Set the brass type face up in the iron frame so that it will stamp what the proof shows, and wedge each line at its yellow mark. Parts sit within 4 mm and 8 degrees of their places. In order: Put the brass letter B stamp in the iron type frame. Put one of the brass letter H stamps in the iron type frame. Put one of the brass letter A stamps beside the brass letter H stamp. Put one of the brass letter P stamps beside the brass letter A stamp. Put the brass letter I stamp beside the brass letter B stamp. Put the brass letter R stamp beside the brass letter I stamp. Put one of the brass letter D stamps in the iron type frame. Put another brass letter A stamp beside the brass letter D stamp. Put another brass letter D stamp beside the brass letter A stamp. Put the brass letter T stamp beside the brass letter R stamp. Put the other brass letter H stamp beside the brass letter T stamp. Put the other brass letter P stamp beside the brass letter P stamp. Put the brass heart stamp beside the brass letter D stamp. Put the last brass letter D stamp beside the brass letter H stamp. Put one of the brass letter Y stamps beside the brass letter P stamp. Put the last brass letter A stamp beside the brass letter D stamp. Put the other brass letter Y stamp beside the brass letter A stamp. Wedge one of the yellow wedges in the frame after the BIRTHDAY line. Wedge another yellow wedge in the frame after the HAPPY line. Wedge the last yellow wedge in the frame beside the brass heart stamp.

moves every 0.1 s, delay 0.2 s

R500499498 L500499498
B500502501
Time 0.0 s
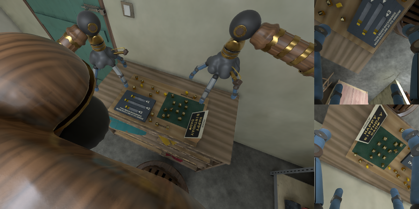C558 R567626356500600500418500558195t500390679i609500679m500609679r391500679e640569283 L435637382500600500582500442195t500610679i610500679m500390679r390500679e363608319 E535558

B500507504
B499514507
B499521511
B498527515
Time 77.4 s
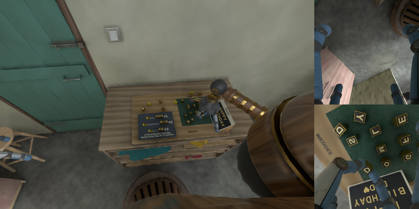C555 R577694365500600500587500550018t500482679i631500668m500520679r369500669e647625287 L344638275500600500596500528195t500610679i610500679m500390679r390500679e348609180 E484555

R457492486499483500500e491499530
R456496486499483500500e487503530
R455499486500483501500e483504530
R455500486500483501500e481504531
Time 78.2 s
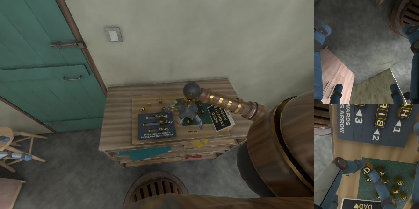C555 R539689354501600500549499587018t500482679i629500670m500520679r371500670e636625312 L344638275500600500596500528195t500610679i610500679m500390679r390500679e348609180 E484555

R456500485499483501500e467505533
R456501486500483501500e465505532
R457501486501483501500e463505529
R459502487500483501500e463503527
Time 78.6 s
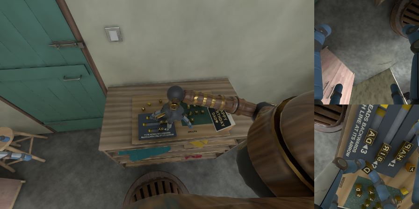C555 R522689348501600499527500596018t500482679i629500670m500520679r371500670e623627327 L344638275500600500596500528195t500610679i610500679m500390679r390500679e348609180 E484555

R464504488500483501500
R474507491500485501500
R484509494500488501500
R493512497500493501500
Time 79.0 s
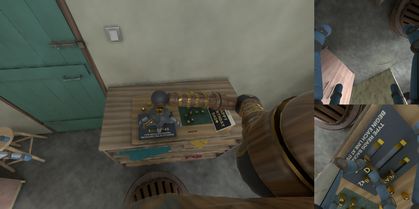C555 R503691343501600500501500600018t500482679i629500670m500520679r371500670e607628339 L344638275500600500596500528195t500610679i610500679m500390679r390500679e348609179 E484555

R499515499
R502510499
hold
R501499500
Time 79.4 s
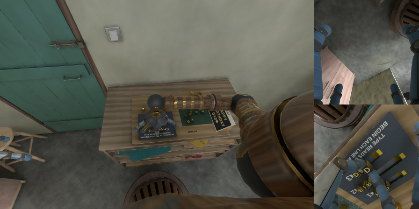C555 R499696342500600500489500599018t500482679i629500670m500520679r371500670e603630341 L344638275500600500596500528195t500610679i610500679m500390679r390500679e348609179 E484555

hold
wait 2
R502501500
R503503499
R503505499
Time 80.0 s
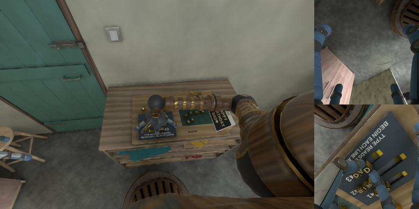C555 R499697342500600500490500599018t500482679i629500670m500520679r371500670e603630341 L344638275500600500596500528195t500610679i610500679m500390679r390500679e348609179 E484555

R503506500
R503505500
R503503499
hold
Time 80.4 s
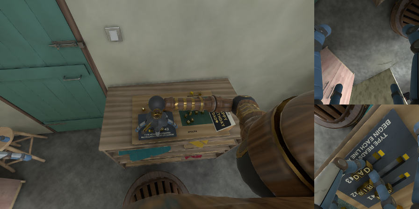C555 R500700342500600500490500599018t500482679i629500670m500520679r371500670e604631340 L344638275500600500596500528195t500610679i610500679m500390679r390500679e348609179 E484555

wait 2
R501500499t500502499m500496498
Rt500500501m500499500
Rt500499500m500501500
R501497500t500499500m500502500
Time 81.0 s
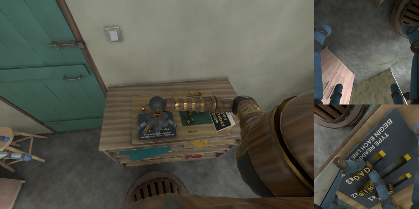C555 R500701342500600500490500599018t500482679i629500670m500520679r371500670e604631339 L344638275500600500596500528195t500610679i610500679m500390679r390500679e348609179 E484555

R501492500t500498499m500502499
R502488500t500497499m500503499
R506487504500498500500t500496499i504500498m500502500r496500498e503490506
R511488511500496500500i510500494r490500493
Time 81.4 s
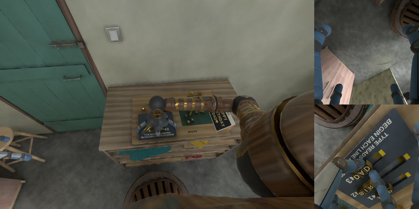C555 R500699342500600500490500599021t500480680i629500670m500522679r371500670e604630340 L344638275500600500596500528195t500610679i610500679m500390679r390500679e348609179 E484555

R518490521500494500500i511500493r488500491
R525493529500493500500i511500492r488500491
R529495533500492500500i508500493
R531497536500492500500i506500495r495500496e523477499
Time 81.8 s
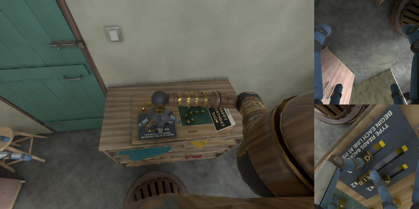C555 R504694347500600500484500599027t500477679i637500665m500524679r364500665e609625341 L344638275500600500596500528195t500610679i610500679m500390679r390500679e349609179 E484555

R531498538500493500500r498500498e521477499
R532499538500493500500e519480497
R532500537500492500500e517482497
R532500537501492500500r499500499e515483497
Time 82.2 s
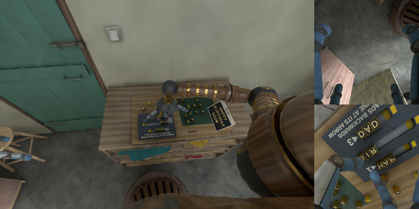C555 R517693363500600500472500596027t500476679i646500658m500524679r355500659e618615340 L344638275500600500596500528195t500610679i610500679m500390679r390500679e348609179 E484555

R532499537501493500500e512484498
R532499537501493500500e510485499
R532500538501493500500e508486500
R531502537500493500500
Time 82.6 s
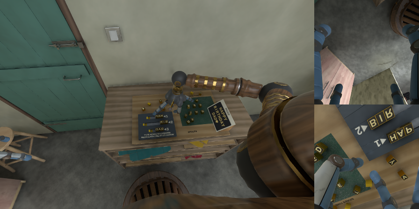C555 R531693380500600499461500592027t500476679i646500658m500524679r354500657e625607339 L344638275500600500596500528195t500610679i610500679m500390679r390500679e348609179 E484555

R530504534500492500500
R527506530501492500500
R520508522501494500500
R513509514501495500500
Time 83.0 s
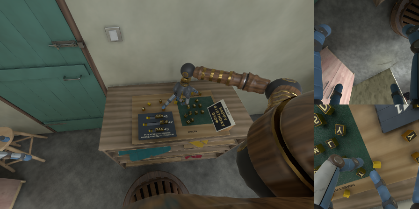C555 R544694396500600499450501587027t500476679i646500658m500524679r354500657e628602338 L344638275500600500596500528195t500610679i610500679m500390679r390500679e348609179 E484555

R506506507
hold
R500499499501500499500
hold
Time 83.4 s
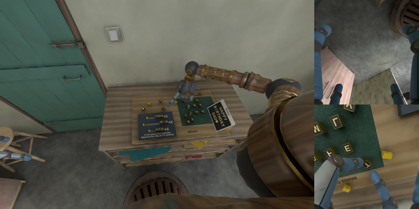C555 R550697404499600499443500582027t500476679i646500658m500524679r354500657e628602338 L344638275500600500596500528195t500610679i610500679m500390679r390500679e348609179 E484555

R500501499
R500507499e497501502
R500512499t500503500m500497500
R500512499t500505500m500495500
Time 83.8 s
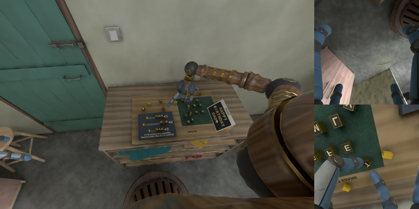C555 R550697404500600500443500582027t500476679i646500658m500524679r354500657e628602339 L344638275500600500596500528195t500610679i610500679m500390679r390500679e348609179 E484555

R500509499m500494500
R501504499t500505500m500494500
Rt500501500m500498499
Rt500503498i499500501m500494496r503500503
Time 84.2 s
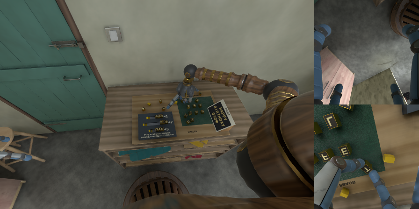C555 R550702403500600500443500582021t500480679i646500658m500521679r354500657e627605339 L344638275500600500596500528195t500610679i610500679m500390679r390500679e348609179 E484555

Ri495500504r505500505
Rt500505498i494500505m500493497r507500506
R501495500i494500505r508500506
R500489499i492500506
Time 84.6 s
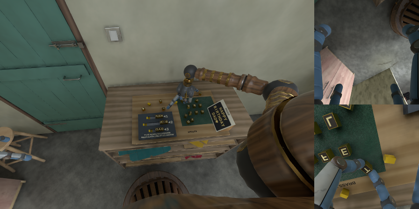C555 R550703403500600500443500582018t500481679i645500659m500519679r356500659e627605339 L344638275500600500596500528195t500610679i610500679m500390679r390500679e348609179 E484555

R496480494500502500500r507500505
R490474488500505500500i494500504r507500505
R481476480500508500500i495500503e500494503
R474481473500509500500e497496505
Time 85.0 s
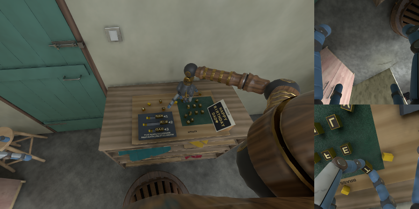C555 R550700403500600500444500583018t500481679i637500665m500519679r364500665e628603339 L344638274500600500596500528195t500610679i610500679m500390679r390500679e348609179 E484555

R470487468499508500500i496500502r502500501
R467492466499508500500
R466496465500508500500
R466499464500509501500e485514506
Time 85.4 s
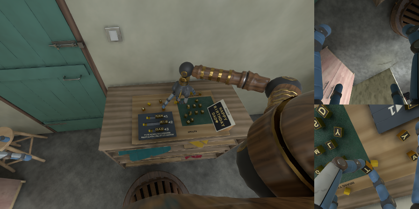C555 R539690392500600500455500589018t500481679i630500669m500519680r370500670e627602340 L344638275500600500596500528195t500610679i610500679m500390679r390500679e348609179 E484555

R466500464500509501500e483514507
R467500464499508500500e480516508
R467500465499508500500e478518508
R467501465499508501500e476519507
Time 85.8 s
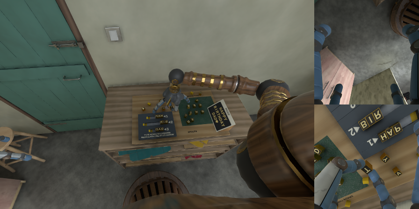C555 R523689376500600501468499595018t500481679i629500670m500519680r371500670e621608342 L344638275500600500596500528195t500610679i610500679m500390679r390500679e348609179 E484555

R469503467500508501500e476519505
R472505470500508500500e476519504
R480507477500507500500e481517502
R488509486500506501500e488513499
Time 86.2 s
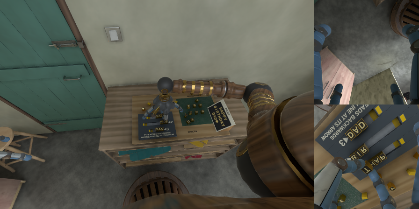C555 R510689363500600500479500598018t500481679i629500670m500519680r371500670e611616345 L344638275500600500596500528195t500610679i610500679m500390679r390500679e348609179 E484555

R495513493
R500515498
R501510499
R501503499
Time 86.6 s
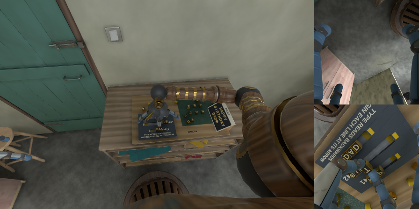C555 R502694354500600500489500599018t500481679i629500670m500519680r371500670e606622345 L344638275500600500596500528195t500610679i610500679m500390679r390500679e349609179 E484555

R501499500500500500500
hold
R502499499
R503501499500501500500
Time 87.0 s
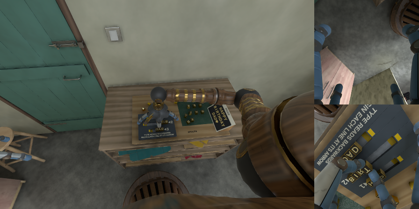C555 R502697354500600500489500599018t500481679i629500670m500519680r371500670e605623344 L344638275500600500596500528195t500610679i610500679m500390679r390500679e348609179 E484555

R504503500
R503505500
R502506500
R502504500
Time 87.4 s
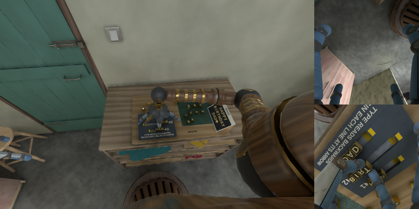C555 R502698354500600500490500600018t500481679i629500670m500519680r371500670e606624344 L344638275500600500596500528195t500610679i610500679m500390679r390500679e348609179 E484555

R503502500
R503501499
hold
hold
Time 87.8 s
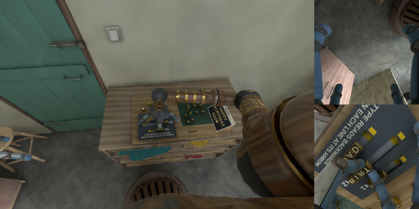C555 R503700355500600500490500599018t500481679i629500670m500519680r371500670e606624343 L344638275500600500596500528195t500610679i610500679m500390679r390500679e348609179 E484555

hold
R501500500t500502499m499497499
R501501500t500499500m500499500
R501500499m500501500
R501497499t500498500m500502500
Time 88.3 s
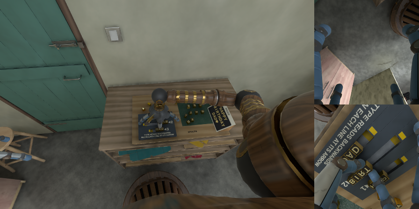C555 R503700355500600500490500599018t500481679i629500670m501519680r371500670e607624343 L344638275500600500596500528195t500610679i610500679m500390679r390500679e348609179 E484555

R501492499t500498500
R502488500500501500500t500497500m500503500
R507487504500502500500i506500497m500503499r495500497
R514488510500503500500i511500493r489500493e510490500
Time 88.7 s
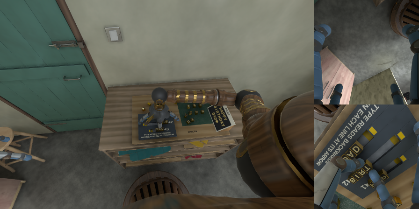C555 R503698355500600500490500600023t500479680i629500670m501521680r371500670e607624343 L344638275500600500596500528195t500610679i610500679m500390679r390500679e348609179 E484555

R524490517500504500500t500499499i512500492m500501499r487500491e518488496
R532493524500505500500i510500492r490500492e524488491
R538495529500505500500i507500494r494500495e526488488
R541496531500505500500i505500496r496500496e526488487
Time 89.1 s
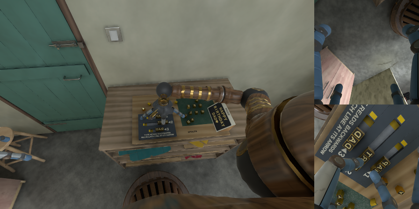C555 R511694361500600500495500600027t500477679i639500663m501524679r359500662e612620342 L344638275500600500596500528195t500610679i610500679m500390679r390500679e349609179 E484555

R542498532500505500500e524489487
R542499532500505500500e521489488
R542500532500505500500r495500496e519489489
R542500532501505500500r497500497e516490490
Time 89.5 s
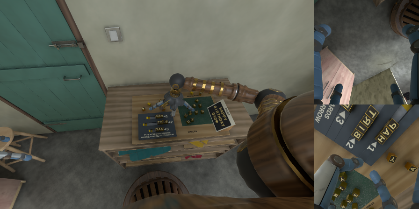C555 R526693373500600500502500600027t500476679i646500658m501523679r357500660e623615336 L344638275500600500596500528195t500610679i610500679m500390679r390500679e348609179 E484555

R542499532501505499500r496500496e514491491
R541499532500505500500r499500499e511492493
R542500532500505500500e509492495
R542500532501505499500e508492496
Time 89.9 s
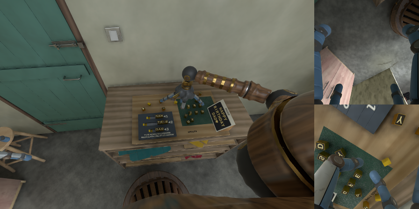C555 R546693389500600499511500599027t500476679i646500658m501523679r355500658e631611331 L344638275500600500596500528195t500610679i610500679m500390679r390500679e348609179 E484555

R541499532501505499500e506492498
R541499532501505500500e504494499
R541500531501505500500e503493501
R541502531501505500500e500494504
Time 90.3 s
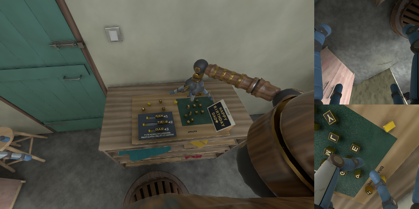C555 R564693404500600499518501598027t500476679i646500658m501523679r354500658e635607329 L344638275500600500596500528195t500610679i610500679m500390679r390500679e348609179 E484555

R538503530501505500500
R534506526501505499500
R525509518501505499500
R516510511501504499500
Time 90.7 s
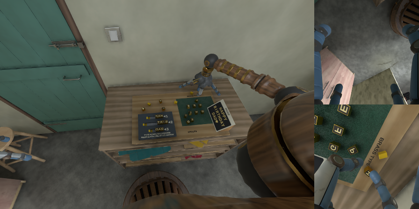C555 R582694418500600500526501597027t500476679i646500658m501523679r354500658e635605330 L344638275500600500596500528195t500610679i610500679m500390679r390500679e348609179 E484555

R508506505
hold
R500499499500500500500
hold
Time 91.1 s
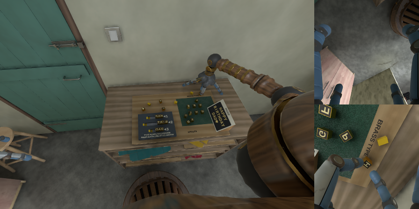C555 R588698423500600500530500595027t500476679i646500658m501523679r354500658e633606331 L344638275500600500596500528195t500610679i610500679m500390679r390500679e348609179 E484555

hold
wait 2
R499499499
R498499499
R499499499
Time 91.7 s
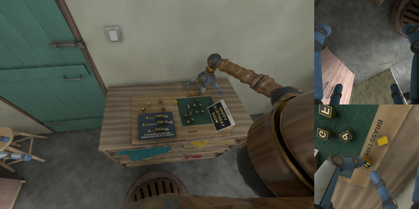C555 R588697423500600500530500595027t500476679i646500658m501523679r354500658e633606331 L344638275500600500596500528195t500610679i610500679m500390679r390500679e348609179 E484555

hold
hold
R501506499501499500500e498500503
R501512499501498500500t500502500m499497500
R501512499t500504500m499495500
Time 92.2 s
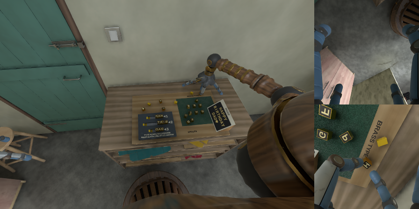C555 R588697422500600500530500595027t500476679i646500658m501523679r354500658e633606331 L344638275500600500596500528195t500610679i610500679m500390679r390500679e348609179 E484555

R501509499t500504500
R501505499t500505500m500495500
Rt500505500m500495500
Rt500502499m500496498r501500501
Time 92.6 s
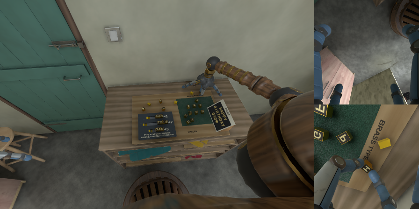C555 R588702423500600500528500596021t500480679i646500658m500520679r354500658e632608331 L344638275500600500596500528195t500610679i610500679m500390679r390500679e348609179 E484555

Rt500502498i496500503m500494496r506500505
R500499499i494500505r507500506
R500495499t500506498i493500506m500492497r508500506
R499489499i492500506m500493498r508500506
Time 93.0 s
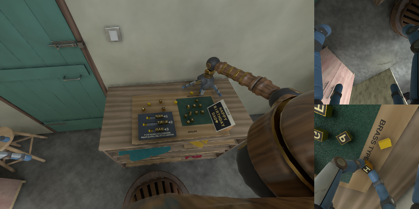C555 R588703423500600500529500596018t500480679i645500659m500519679r355500659e632608331 L344638275500600500596500528195t500610679i610500679m500390679r390500679e348609179 E484555

R494481495500498500500
R487474489500497500500r507500505
R477474481500496500500i495500503m500492496r506500504e506490499
R468480474500495500500i495500503e504492500
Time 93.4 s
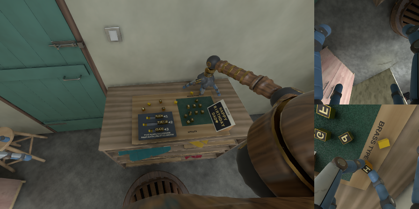C555 R587699422500600500527500596018t500481679i635500666m500519680r365500666e633607330 L344638274500600500596500528195t500610679i610500679m500390679r390500679e348609179 E484555

R460487469499495500500e500499501
R457492467499496500500e497503502
R456497467499495501500e495506503
R456499466499495501500e492507505
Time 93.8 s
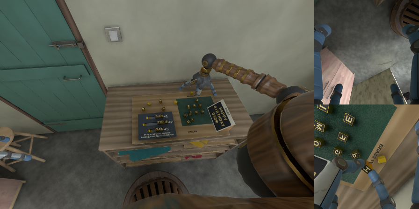C555 R573690411501600501521499598018t500481680i630500669m500519680r370500670e636604329 L344638275500600500596500528195t500610679i610500679m500390679r390500679e348609179 E484555

R456500466499495501500e490508507
R456499466500495500500e488509508
R457499466500495500500e486509510
R457499467499495501500e484508512
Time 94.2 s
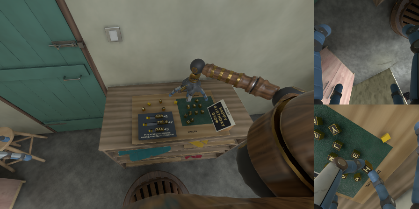C555 R554689397500600501514499599017t500481680i630500670m500519680r370500670e634607331 L344638275500600500596500528195t500610679i610500679m500390679r390500679e348609179 E484555

R457500466499495501500e481510513
R457500466499495500500e478512514
R457499467500495500500e476511516
R457499467500495501500e474510516
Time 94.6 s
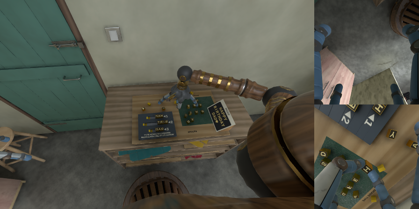C555 R534689382501600501506499600017t500481680i630500670m500519680r370500670e627611335 L344638275500600500596500528195t500610679i610500679m500390679r390500679e348609179 E484555

R457501466499495501500e471511516
R457502466499495500500e468513516
R460503469500495500500e467513515
R465504473500496501500e470511512
